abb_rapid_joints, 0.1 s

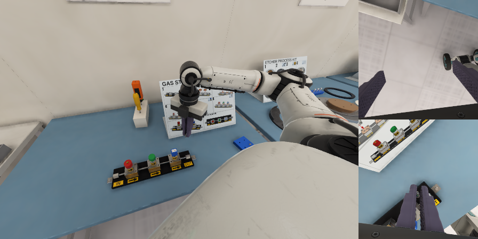R joints 79 71 -74 121 -90 97 -56, 378 -316 977, 0 -1 -100, -97 -26 0, 8. L joints 11 129 -2 91 129 -98 0, 329 501 1209, 0 0 -100, 0 -100 0, 128. Torso joints 393. Base. Head -41 41. Camera 133 -55 1369, 56 -50 -66, -66 -75 0
T_ROB_R: MoveAbsJ [79.3,70.7,-74.0,120.5,-90.2,97.2,-55.8], vmax, fine, tool0;
T_ROB_R: g_MoveTo 7.9;
T_ROB_L: MoveAbsJ [10.6,128.8,-1.9,91.0,128.7,-98.5,-0.4], vmax, fine, tool0;
T_ROB_L: g_MoveTo 128.0;
Set_torso [392.7];
Set_base [0.0,0.0,0.0];
Set_head [-41.3,41.3];

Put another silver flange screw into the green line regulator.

T_ROB_R: MoveAbsJ [80.2,61.4,-73.6,119.1,-90.4,99.1,-48.2], vmax, fine, tool0;
T_ROB_R: g_MoveTo 5.1;
T_ROB_L: MoveAbsJ [10.6,128.8,-1.9,91.0,128.8,-98.5,-0.5], vmax, fine, tool0;
Set_head [-41.2,41.3];
